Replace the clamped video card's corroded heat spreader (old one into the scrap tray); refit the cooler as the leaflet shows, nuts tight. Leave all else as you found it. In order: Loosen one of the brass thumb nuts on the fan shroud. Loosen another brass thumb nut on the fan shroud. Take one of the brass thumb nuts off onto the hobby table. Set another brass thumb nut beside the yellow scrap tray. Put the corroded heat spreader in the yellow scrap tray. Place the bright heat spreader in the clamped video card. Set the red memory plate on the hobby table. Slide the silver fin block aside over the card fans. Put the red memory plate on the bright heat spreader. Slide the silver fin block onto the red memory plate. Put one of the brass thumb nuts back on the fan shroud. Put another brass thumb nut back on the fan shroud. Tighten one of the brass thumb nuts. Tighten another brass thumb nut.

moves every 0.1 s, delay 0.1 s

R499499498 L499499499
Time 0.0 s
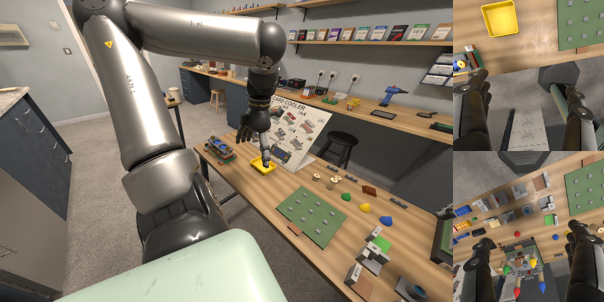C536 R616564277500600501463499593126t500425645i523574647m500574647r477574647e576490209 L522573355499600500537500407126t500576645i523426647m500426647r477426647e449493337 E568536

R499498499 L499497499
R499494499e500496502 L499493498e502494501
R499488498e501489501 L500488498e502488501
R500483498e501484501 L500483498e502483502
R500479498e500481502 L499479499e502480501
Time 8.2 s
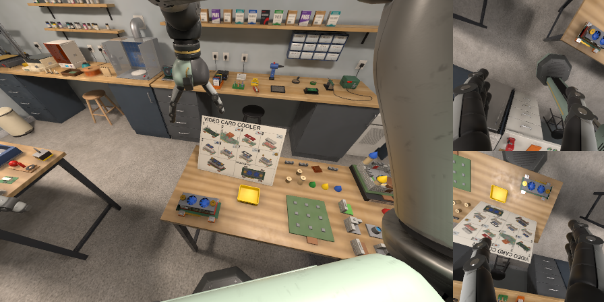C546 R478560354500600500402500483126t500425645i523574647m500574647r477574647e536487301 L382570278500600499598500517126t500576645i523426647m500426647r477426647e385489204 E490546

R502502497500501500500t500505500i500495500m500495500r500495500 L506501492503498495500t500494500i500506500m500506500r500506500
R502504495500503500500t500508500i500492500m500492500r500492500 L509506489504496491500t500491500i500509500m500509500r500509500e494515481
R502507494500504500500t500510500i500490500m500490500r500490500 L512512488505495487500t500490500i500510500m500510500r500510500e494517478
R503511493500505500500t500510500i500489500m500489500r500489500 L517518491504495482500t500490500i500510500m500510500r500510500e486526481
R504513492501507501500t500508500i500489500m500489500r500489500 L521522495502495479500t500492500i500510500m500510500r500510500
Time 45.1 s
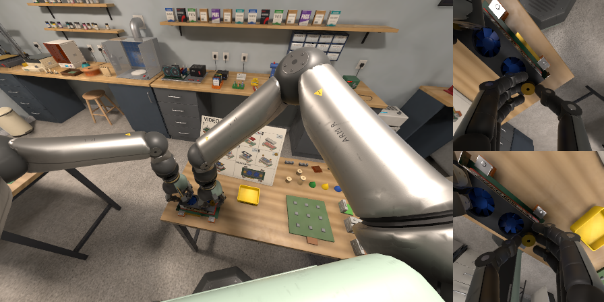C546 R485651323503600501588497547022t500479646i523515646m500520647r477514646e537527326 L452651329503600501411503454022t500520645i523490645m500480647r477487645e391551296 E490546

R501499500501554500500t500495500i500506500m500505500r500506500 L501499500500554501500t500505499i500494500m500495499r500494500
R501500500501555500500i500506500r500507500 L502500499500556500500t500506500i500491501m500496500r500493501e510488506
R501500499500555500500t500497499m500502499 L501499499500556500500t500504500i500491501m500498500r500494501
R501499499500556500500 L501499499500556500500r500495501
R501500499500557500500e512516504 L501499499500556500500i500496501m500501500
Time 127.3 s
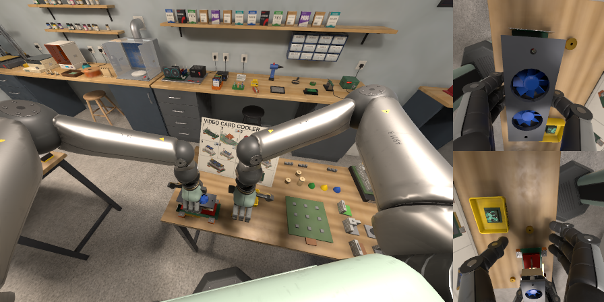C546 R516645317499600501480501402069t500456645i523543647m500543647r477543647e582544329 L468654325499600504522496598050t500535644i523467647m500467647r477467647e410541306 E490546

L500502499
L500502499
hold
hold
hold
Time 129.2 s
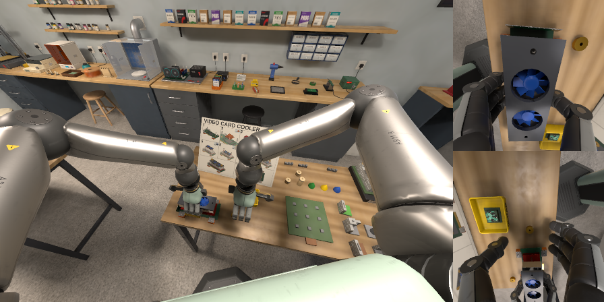C546 R516645317499600501480501402069t500456645i523543647m500543647r477543647e582544329 L468661326500600500521500598050t500535644i523467647m500467647r477467647e410546306 E490546

hold
hold
hold
L500500499
L500501499
L500502499
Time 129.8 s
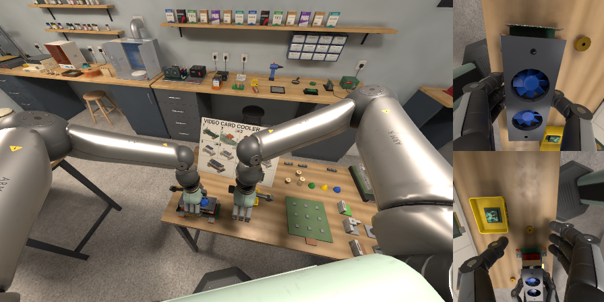C546 R516645317499600501480501402069t500456645i523543647m500543647r477543647e582544329 L468662326500600500521500598050t500535644i523467647m500467647r477467647e410546306 E490546

L500501499
L500501499
L500502499
L500502499
L500502499501500500500
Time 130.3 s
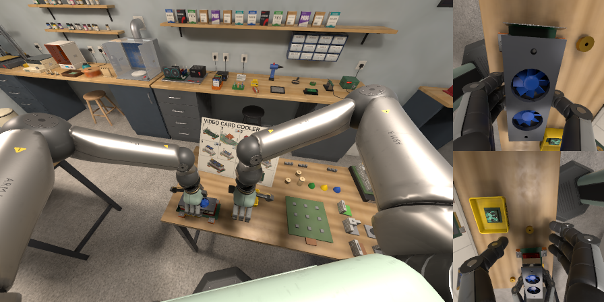C546 R516645317499600501480501402069t500456645i523543647m500543647r477543647e582544329 L468663326500600500521500598050t500535644i523467647m500467647r477467647e411548306 E490546

L500502498502500500500
L500503498502500500500
L500503499
L500502499501500501500
R500499499 Li500516497m500515498r500517495
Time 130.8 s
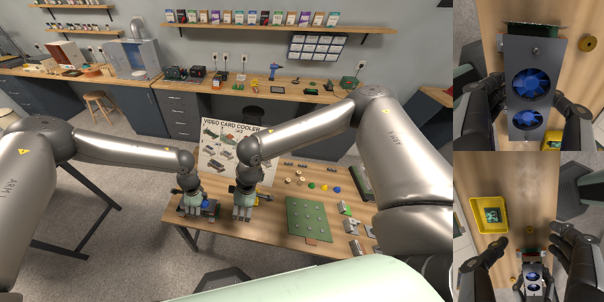C546 R516645317499600501480501402069t500456645i523543647m500543647r477543647e582544329 L468665326500600503521497598050t500534644i523467646m500467647r477467647e411549307 E490546

L500501499501500500500
hold
hold
Rt500502500i500498500m500498500r500498500 Lt500480495i500512498m500511498r500513497
Rt500505500i500495500m500495500r500495500 Lt500493499i500504500m500504500r500505500
Lt500501500i500499500m500499500r500499500
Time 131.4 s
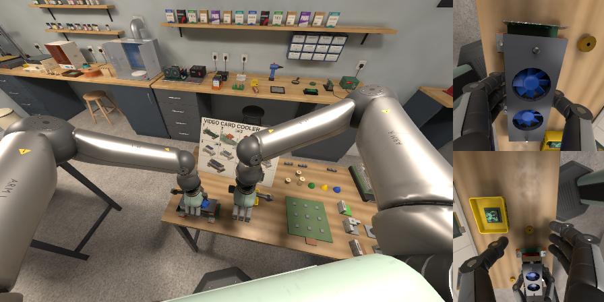C546 R516645317499600501480501402067t500457645i523541647m500541647r477541647e582544329 L468665326500600503521497598051t500535644i523466647m500467647r477467646e411549307 E490546

Rt500505500i500495500m500495500r500495500
Rt500505500i500495500m500495500r500495500 L499497499t500501500m500499500
Rt500501500i500499500m500499500r500499500 L499492499i500499500r500499500
Rt500509498i500495499m500495499r500495499 L500484499t500502500i500497500m500497500r500497500e499488499
Rt500501500i500499500m500499500r500498500 L500476499t500506500i500493500m500494500r500493500e498482498
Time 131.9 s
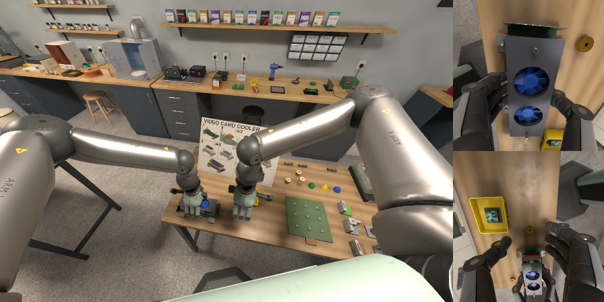C546 R516645317499600501480501402056t500462645i523536647m500536647r477536647e582543329 L468662325500600504521496598055t500537645i523464647m500464647r477464646e410546306 E490546

Rt500504500i500498500m500498500r500497500 L500466500500497500500t500508500m500493500r500493500e495476496
R500499499500499500500t500499500r500500501 L498461503499492500500t500506500r500495500
R498500499500494500500 L493472510499476499500t500503500m500498499r500498500
R497500499500486500500t500499500 L490484518499459498500
R495500500500474499500r500500499 L487495522498451498500
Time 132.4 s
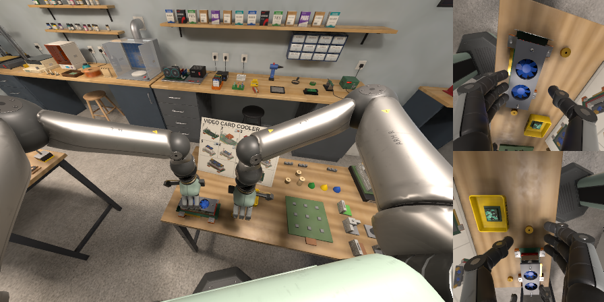C546 R515645317499600501490501400052t500464645i523534646m500534646r477534647e581543329 L465647330500600503485497599068t500544645i523458647m500458647r477458646e406539304 E490546

R493501501499463499500e488495503 L487499522498451498500e494510498
R491502500499456499500e486494503 L487500522498449498500e495510499
R491502499499455499500e486495503 L488499521498450499500e496512500
R492502500499454499500e486496502 L487499521498451499500e500512502
R492504501499452499500e487497503 L487500522498450499500
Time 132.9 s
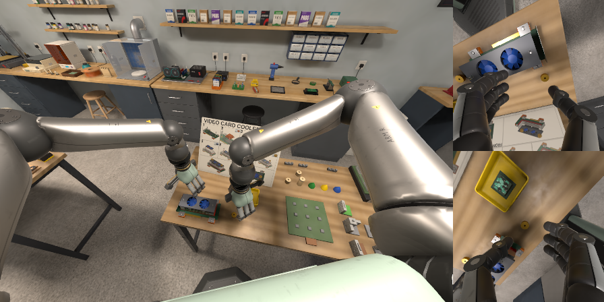C546 R512646317501600500557499418052t500464645i523534646m500534646r477534646e575541330 L459647341501600501416501555068t500544645i523458647m500458646r477458646e403543303 E490546

R492508500499453500500e485499502 L487504522498450499500
R492513500499457500500 L489509520499454499500
R495521500499469500500 L492520513499468500500
R498526499499484500500 L496529506500483500500
R500523499500494500500 L499527502500493500500
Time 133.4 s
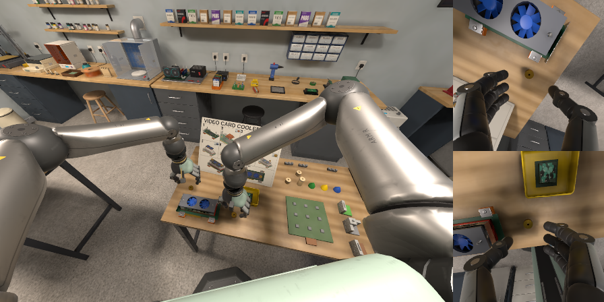C546 R508654318502600499597497477052t500464645i523534646m500534646r477534646e568542331 L454654351502600500402502481068t500544645i523458647m500458646r477458646e404552304 E490546

R500514499 L500516500
R500506499 L501507498
R500501498500500500500
hold
hold
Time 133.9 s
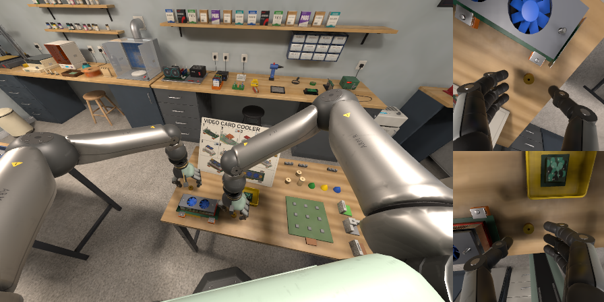C546 R508660318503600499598497480052t500464645i523534646m500534646r477534646e566547332 L454660352502600500403502478068t500544645i523458647m500458646r477458646e405557304 E490546

R500503499t500501500i500498500m500498500r500499500 L500503500t500498500i500502500m500502500r500502500
R501507499t500505500i500495500m500495500r500495500 L500507500t500494500i500505500m500505500r500505500
R501509499 L500509499t500491500i500509500m500509500r500509500
R500510499501500500500i500495500m500495500 L500509499501500500500t500489500i500511500m500511500r500511500
R500510499t500505500i500495500m500495500r500496500 L500510499t500488500i500512500m500512500r500512500
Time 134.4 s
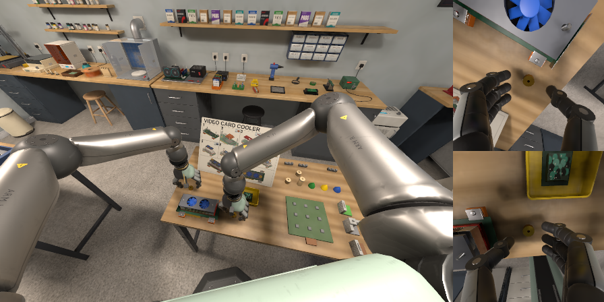C546 R508664318503600499598497480044t500468645i523529647m500529647r477530646e565550332 L454664352502600500403502478053t500537645i523465647m500466646r477466646e406559304 E490546

R501510499t500505500i500495500m500495500r500496500 L500510499t500499500i500501500m500500501r500501500
R501509499r500496500 L500508499t500492499i500504499m500503500r500503500
R500508499r500499500 L500507499t500499500i500502500
R500506499t500511497i500494499m500494499r500495499 L500507499t500495500i500505500m500506500r500505500
R500505499t500502500i500499500m500499500r500499500 L501505499t500496500i500504500m500505500r500505500
